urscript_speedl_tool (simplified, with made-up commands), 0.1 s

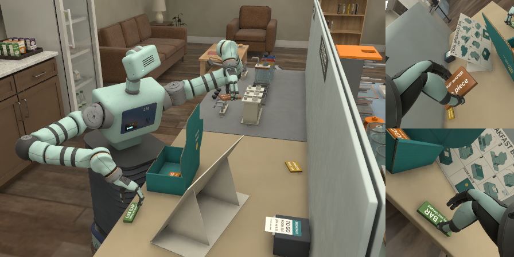R -232 826 1156, 0 100 0, 98 -1 -19, 45, tips 12 11 105, 18 68 105, 3 68 105. L 158 535 1508, 0 100 0, -26 0 97, 51, tips 13 -5 105, 17 -68 105, 3 -68 105. Base. Camera 878, 0 41 91, 100 1 0

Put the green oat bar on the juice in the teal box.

right: speedl(in_tool([-0.006, -0.011, 0.074, 0.00, -0.01, -0.06]), a=5)
right: rq_move(95)
right: set_thumb([0.000, 0.000, 0.000])
right: set_index([0.000, 0.000, 0.000])
right: set_middle([0.000, 0.000, 0.000])
left: speedl(in_tool([0.000, 0.000, 0.000, 0.00, 0.00, 0.00]), a=5)
left: rq_move(140)
left: set_thumb([0.000, 0.000, 0.000])
left: set_index([0.000, 0.000, 0.000])
left: set_middle([0.000, 0.000, 0.000])
set_base([0.000, 0.000, 0.00])
